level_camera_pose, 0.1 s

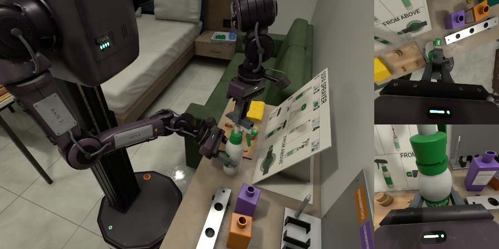R 146 602 488, 83 42 -35, -39 0 -92, 59. L 138 429 494, -10 99 -10, -73 -15 -66, 20. Base. Camera 1522, -3 67 74, 100 4 0
R536651372583542465461500408059 L535607373490599490427485434020 B500500500

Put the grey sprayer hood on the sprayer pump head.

R536650372583542465461500408049 L534608373496600495426494433000
